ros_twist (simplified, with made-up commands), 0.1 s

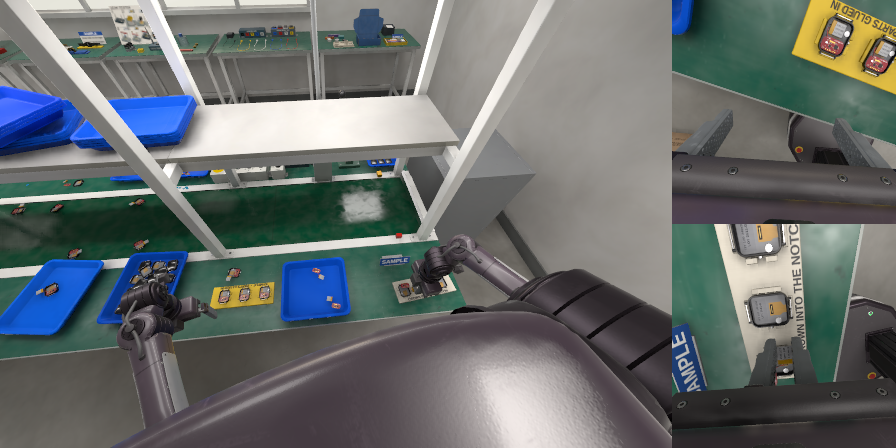R 288 -397 46, -1 0 -100, -99 16 1, 16. L 420 321 107, 0 0 -100, 0 -100 0, 110. Base. Camera 122 -27 826, 55 -21 -81, -35 -94 0

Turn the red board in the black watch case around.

right_twist: {linear: {x: 0.000, y: 0.003, z: -0.044}, angular: {x: -0.01, y: -0.03, z: 0.04}}
right_gripper: {position: 0.013}
left_twist: {linear: {x: 0.000, y: 0.000, z: 0.000}, angular: {x: 0.00, y: 0.00, z: 0.00}}
left_gripper: {position: 0.110}
cmd_vel: {linear: {x: 0.000, y: 0.000}, angular: {z: 0.00}}
